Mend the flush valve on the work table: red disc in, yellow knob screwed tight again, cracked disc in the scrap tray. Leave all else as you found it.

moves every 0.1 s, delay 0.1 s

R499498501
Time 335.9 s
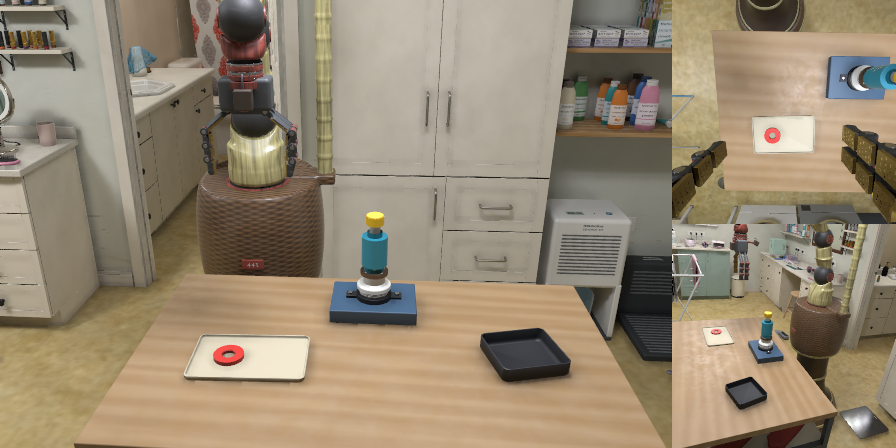C523 R459592522500600500600500498132e447494623

B502505500
B505517500
B510533500
R504500500 B514546500
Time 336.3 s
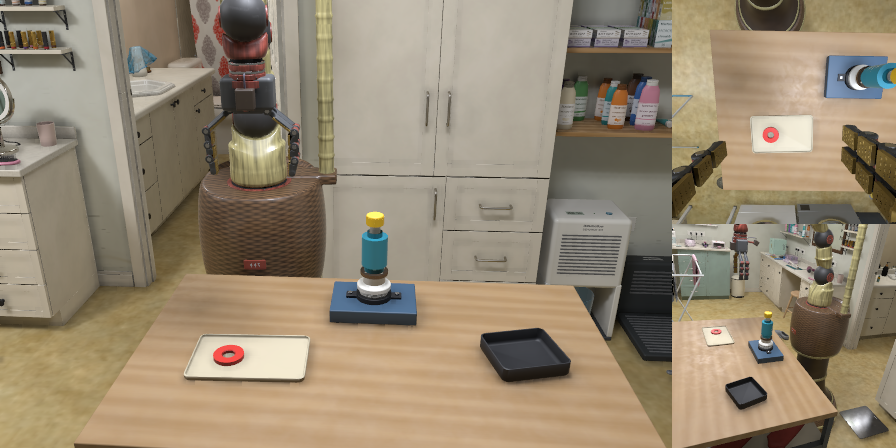C523 R461592521500600500600500498132e449495622

B516550500
B514546500
B510534500
B505518500
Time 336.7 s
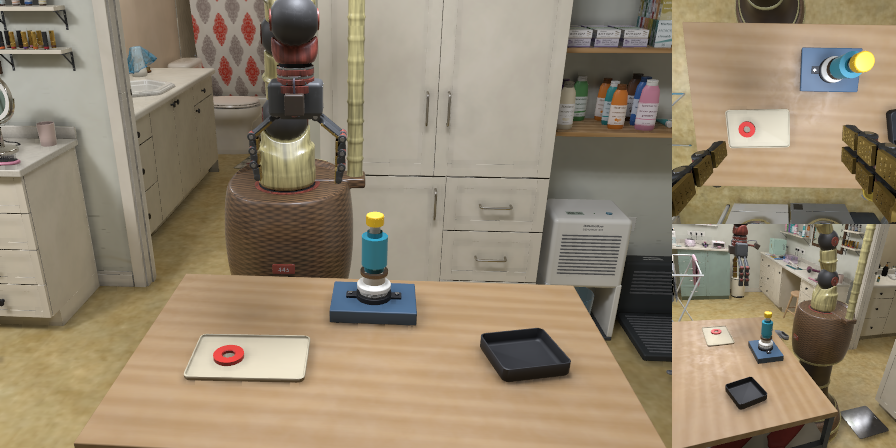C523 R485593514499600500600501498132e471495615

hold
hold
hold
hold
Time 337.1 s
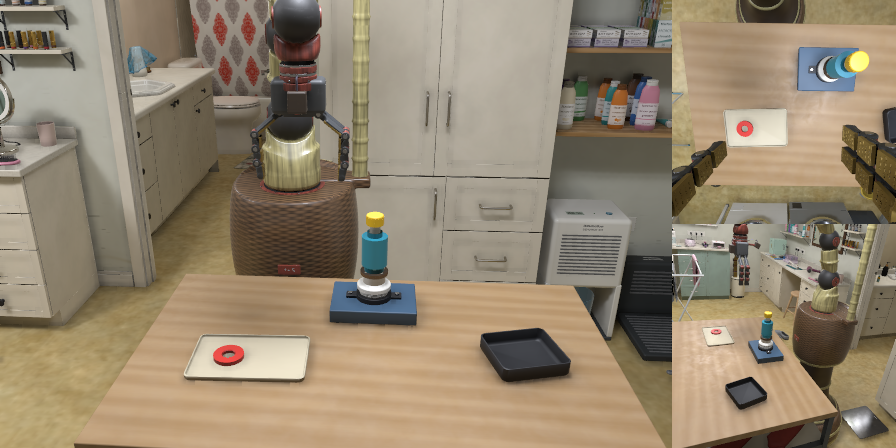C523 R483592515500600500600500498132e472494615

hold
hold
hold
hold
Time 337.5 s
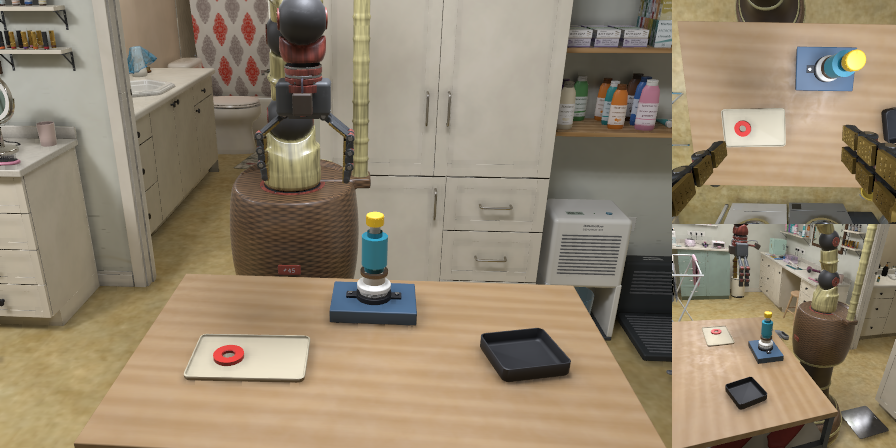C523 R485593514499600500600501498132e472495615

hold
hold
R508499507500502500460
R518500515500505500460
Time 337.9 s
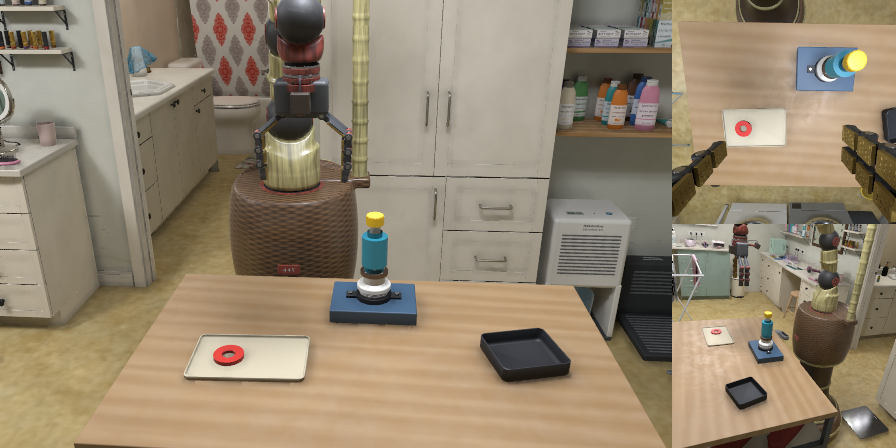C523 R484592514500600500600500498132e472495615

R530501524500509500460
R537502530500512500500
R541505533500515500500
R541508533500516499460
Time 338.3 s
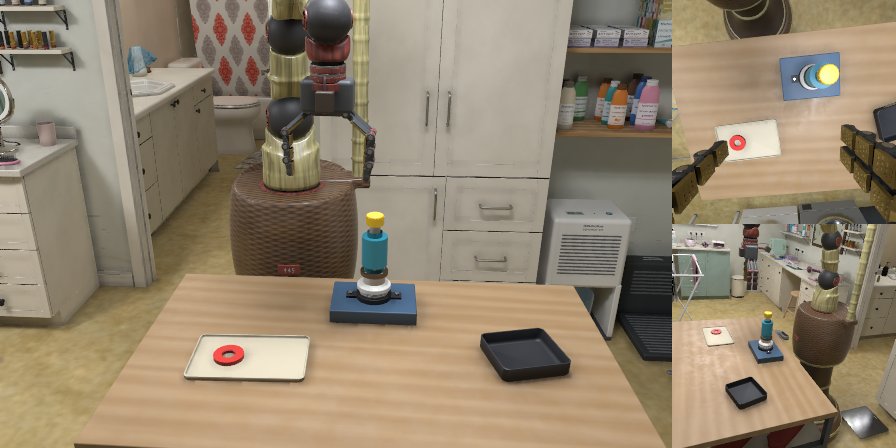C523 R499594525499600499598501481123e476492623

R538510530500517499460
R533512526501518499460
R527514521501519499460
R520516516500519499460
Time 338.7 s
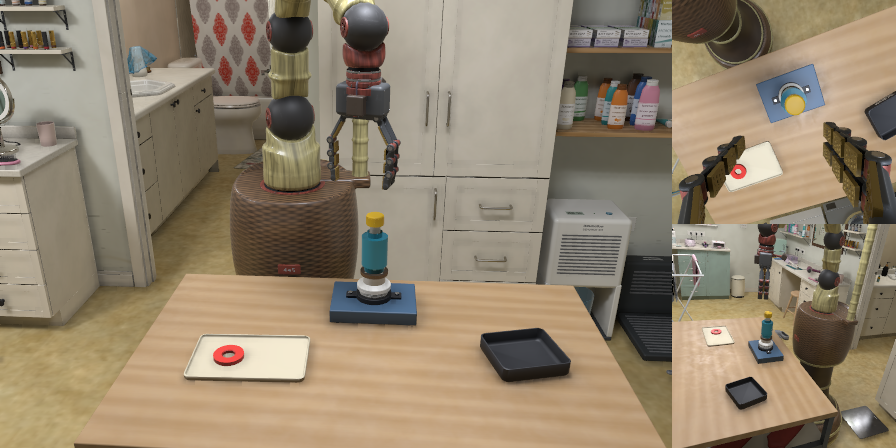C523 R513599536499600500590501457088e479491627

R512516512500517499466
R506515507500515499500
R502509504500509499500
hold
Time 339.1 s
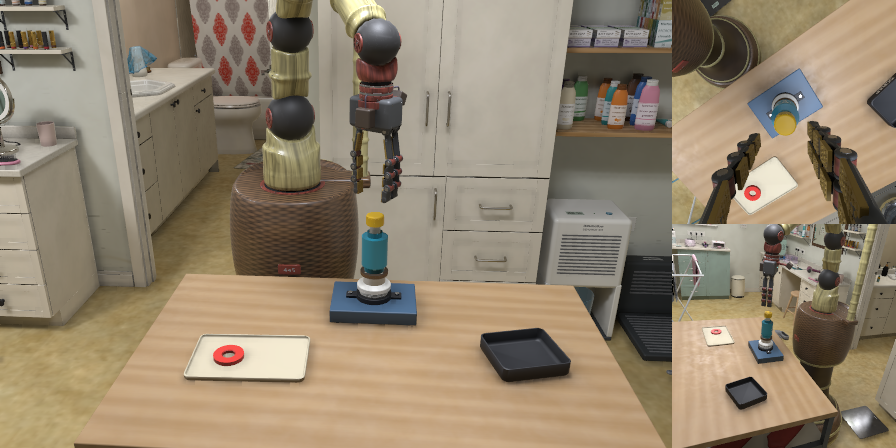C523 R517606539499600500580501440053e481492627

hold
hold
hold
hold
hold
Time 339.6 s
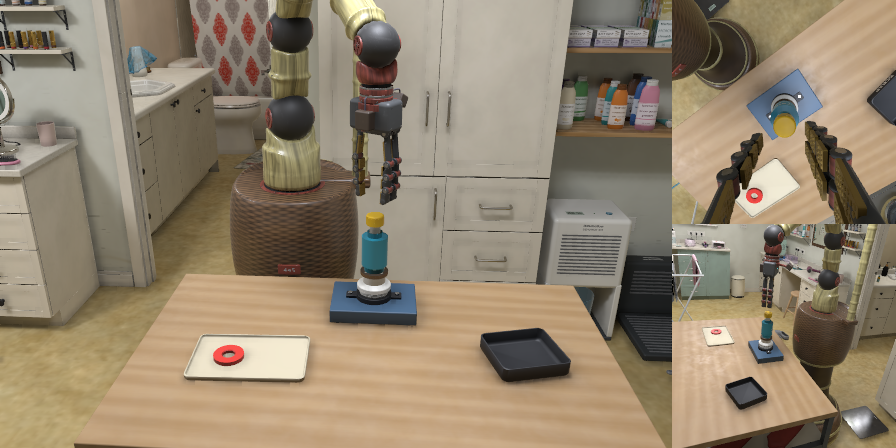C523 R517606539500600500580500440054e480492627

R498497502
hold
R498497502
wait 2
R501507501
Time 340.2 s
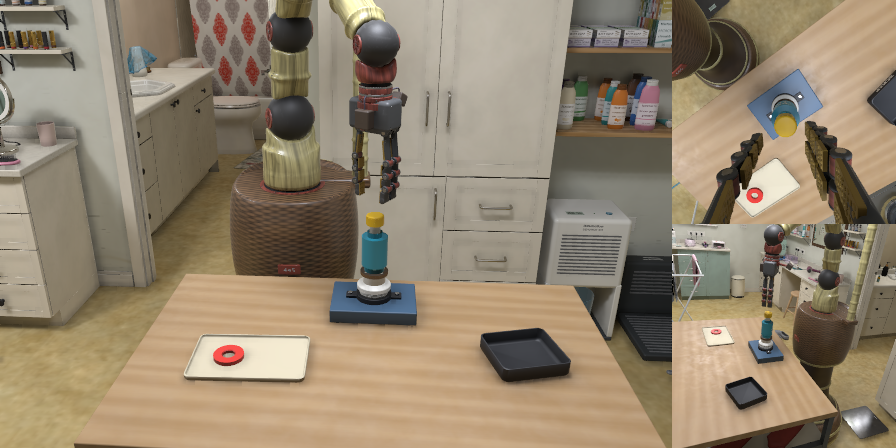C523 R517605539500600500580500440054e480492627

R502517502
R502526502
R500526501
R499522502
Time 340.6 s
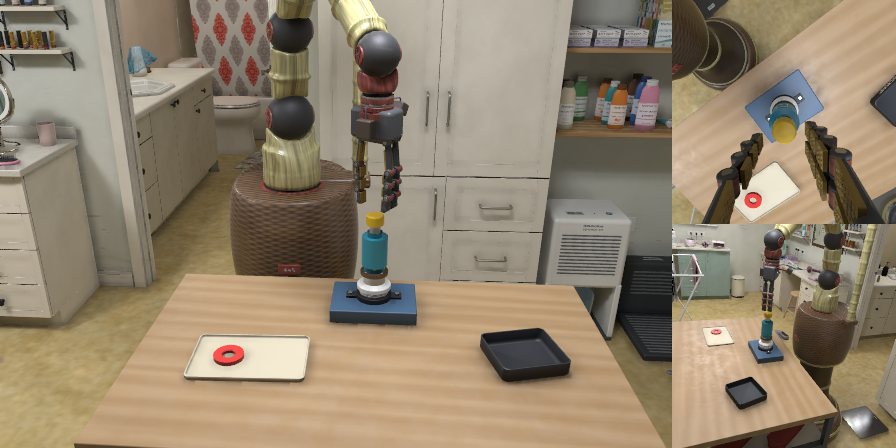C523 R518613539500600500580500440054e482494623

R498515502
R499506502
hold
R499498501
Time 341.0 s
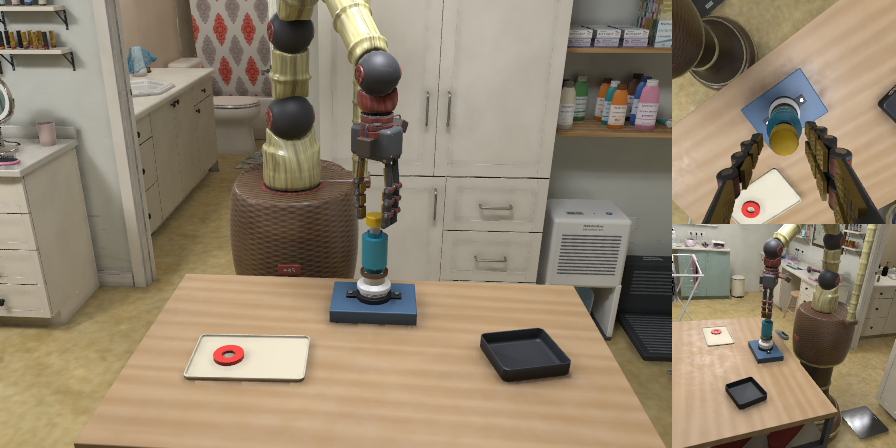C523 R518619539500600500580500440054e483495622

R499498501500500500470
hold
hold
hold
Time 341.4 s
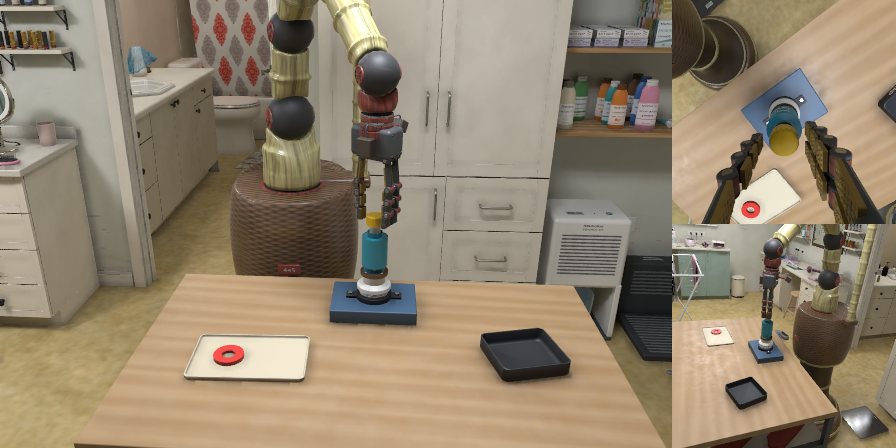C523 R518619539500600500580500440051e483495622

hold
hold
hold
hold
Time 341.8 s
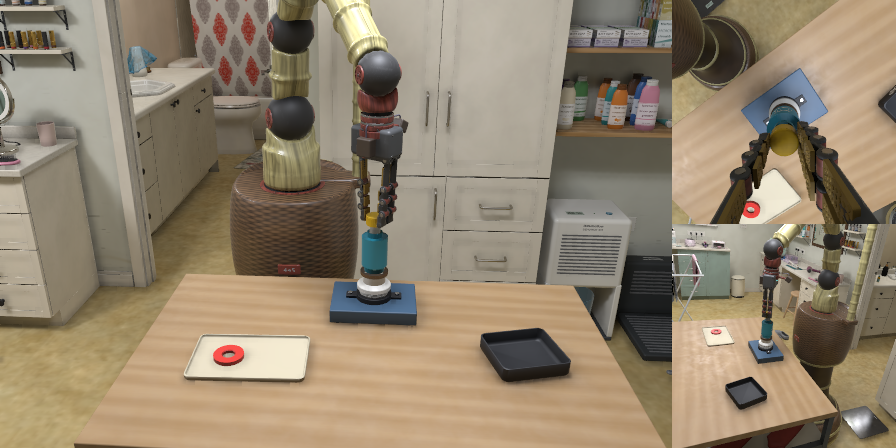C523 R518619539500600500580500440035e483495622

hold
hold
hold
hold
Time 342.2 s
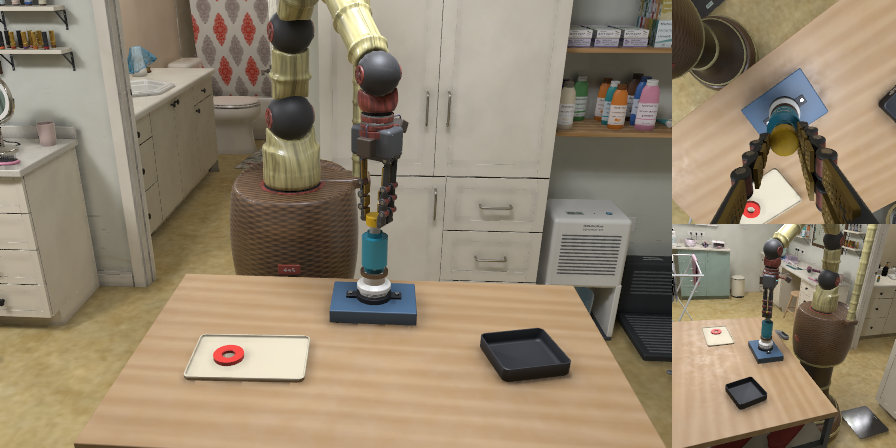C523 R518619539499600500580501440034e483495622

R499498501500478499500
R499498501500456499500
R499498501500444499500
R499498501500443499500
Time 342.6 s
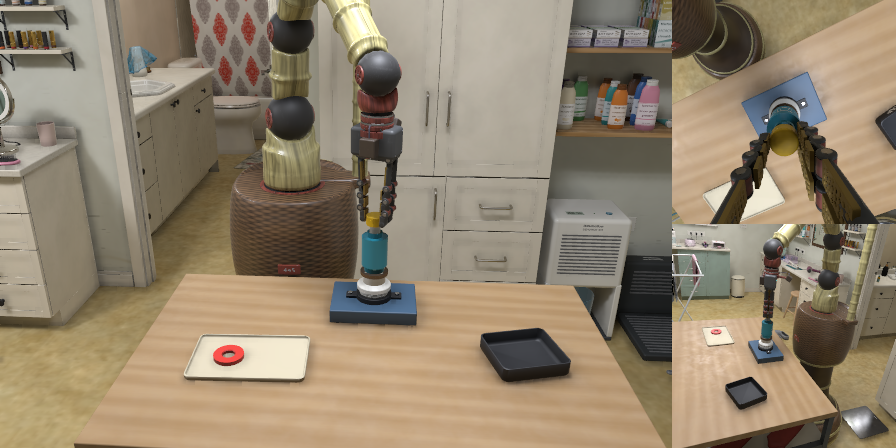C523 R518619539499600500596501473034e483495622

R499498501500443499500
R499498501500443499500
R499498501500443499500
R499498501500443499500
